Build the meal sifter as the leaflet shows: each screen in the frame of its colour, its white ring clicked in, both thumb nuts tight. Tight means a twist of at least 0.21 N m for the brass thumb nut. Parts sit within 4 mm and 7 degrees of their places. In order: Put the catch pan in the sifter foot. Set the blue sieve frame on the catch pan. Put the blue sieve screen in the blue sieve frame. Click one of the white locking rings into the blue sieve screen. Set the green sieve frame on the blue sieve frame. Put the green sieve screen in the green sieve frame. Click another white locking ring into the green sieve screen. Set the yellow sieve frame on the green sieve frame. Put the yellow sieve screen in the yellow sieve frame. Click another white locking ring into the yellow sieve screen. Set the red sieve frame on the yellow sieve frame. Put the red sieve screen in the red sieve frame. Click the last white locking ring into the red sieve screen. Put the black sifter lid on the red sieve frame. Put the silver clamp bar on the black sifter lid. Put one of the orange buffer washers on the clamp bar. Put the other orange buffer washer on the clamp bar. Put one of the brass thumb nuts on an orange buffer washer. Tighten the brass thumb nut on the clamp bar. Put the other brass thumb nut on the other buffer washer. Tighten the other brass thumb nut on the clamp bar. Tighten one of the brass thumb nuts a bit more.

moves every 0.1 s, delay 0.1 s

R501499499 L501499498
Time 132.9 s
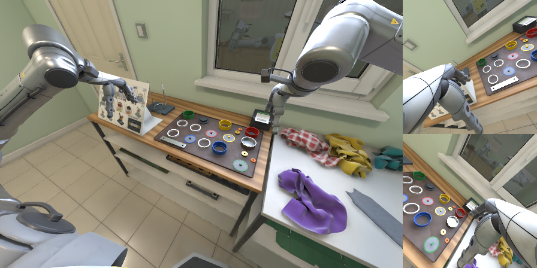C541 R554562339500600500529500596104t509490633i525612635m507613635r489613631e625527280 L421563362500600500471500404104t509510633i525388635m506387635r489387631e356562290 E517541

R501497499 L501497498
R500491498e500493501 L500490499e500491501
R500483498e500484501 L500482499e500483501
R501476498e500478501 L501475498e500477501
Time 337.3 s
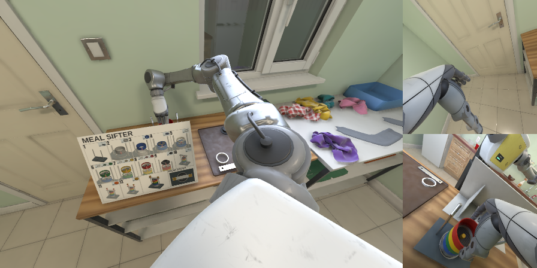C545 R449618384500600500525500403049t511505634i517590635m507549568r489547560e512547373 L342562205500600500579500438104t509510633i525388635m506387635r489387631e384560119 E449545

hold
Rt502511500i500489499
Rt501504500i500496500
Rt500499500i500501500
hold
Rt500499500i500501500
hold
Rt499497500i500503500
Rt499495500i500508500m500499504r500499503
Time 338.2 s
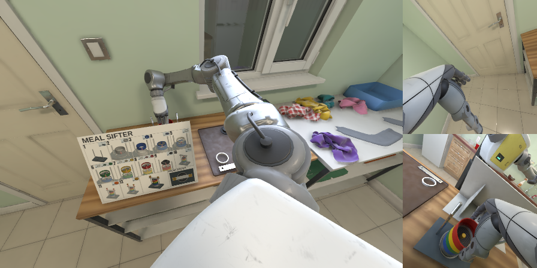C545 R449618384500600500525500403052t511502634i517593635m507549568r489547560e512548373 L342562205500600500579500438104t509510633i525388635m506387635r489387631e384560119 E449545

Rt499495500i500509500m500498507r500497506
Rm500498508r500497507
Rt500500499m500499508r500498507
R501496499t500502500r500499505
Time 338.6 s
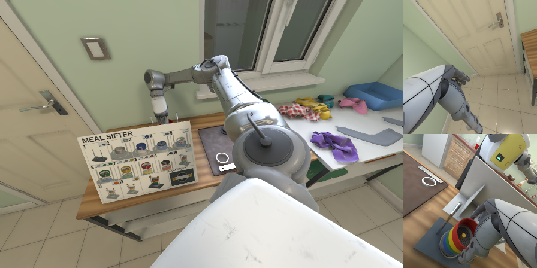C545 R449618384500600500525500403061t510497634i517602635m507547575r489544567e512548373 L342562205500600500579500438104t509510633i525388635m506387635r489387631e384560119 E449545

R501492499t500502500m500501504
R501483499t500502500r500500502
R502473500t500502500i499498500
R504460501t501505500i500495500
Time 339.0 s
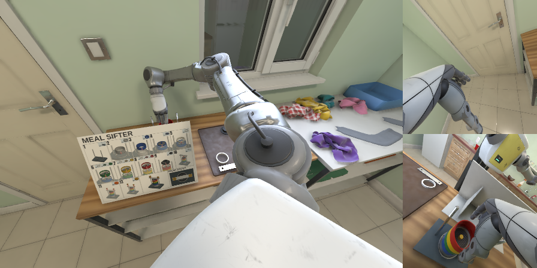C545 R449613384500600500525500403059t510500634i517602635m507547580r489543571e512546373 L342562205500600500579500438104t509510633i525388635m506387635r489387631e384560119 E449545

R507450504t501507500i500492500
R517450512t502510500i500490500
R528459520500499500500t502511500i500489500
R538476526500498500500t502511500i500489500
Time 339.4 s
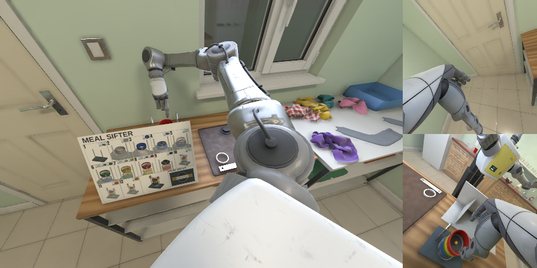C545 R454594388499600500526500403046t512508634i516592635m507547580r489543571e516537373 L342562205500600500579500438104t509510633i525388635m506387635r489387631e384560119 E449545

R546491527500498499500t502511500i500489500
R551505521t502509500i500489500
R554514513500499499500t501508500i500489500
R555520504t501507500i500489500
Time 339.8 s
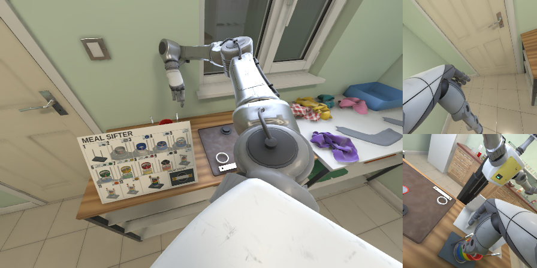C545 R473592398500600500528500404026t514521634i516578636m507547580r489543571e527534373 L342562205500600500579500438104t509510633i525388635m506387635r489387631e384560119 E449545

R553522498t501507501i500495500
R552524495
R551525495t500503500i500494499m500500499r500500499e535497492
R552525495i500498500m500499500r499500500
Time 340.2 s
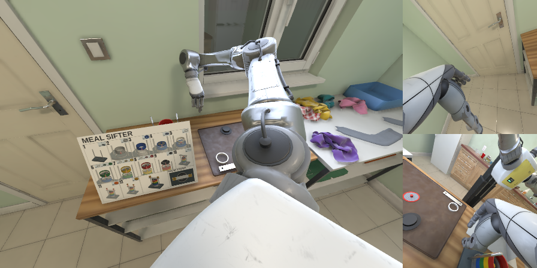C545 R495602397500600501528501404015t515528635i517572636m507547580r489543571e546534371 L342562205500600500579500438104t509510633i525388635m506387635r489387631e384560119 E449545

R551524495t501503500r499500500
R552524494t500506499i500497499r500500499
R551524494t500501500i499501500r501500500
R551524495t500501500
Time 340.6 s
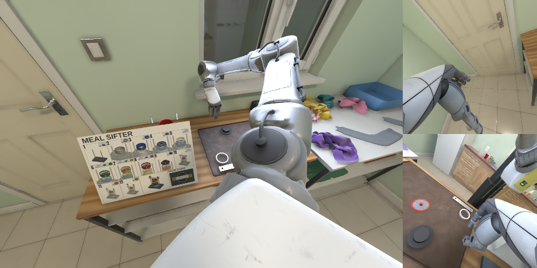C545 R517613396500600500528500404009t516532634i517567635m507546580r489543571e560533366 L342562206500600500579500438104t509510633i525388635m506387635r489387631e384561119 E449545

R552524495m500501500r500500501
R552524495i500501500
R551524494
R551524494
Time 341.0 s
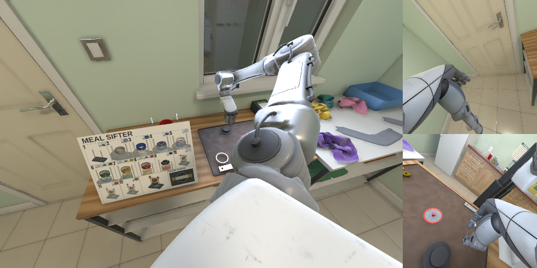C545 R538624394500600500528500404011t515532634i516569635m507547580r489543571e571532361 L341562206500600500579500438104t509510633i525388635m506387635r489387631e384561119 E449545

R550523494
R545521495
R538517496
R530513496
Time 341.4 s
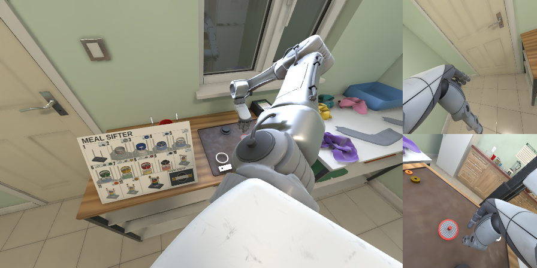C545 R558634392500600500528500404011t515532634i516569635m507547580r489543571e576532358 L341562206500600500579500438104t509510633i525388635m506387635r489387631e383561119 E449545

R521509497
R513505498
R507502499
hold
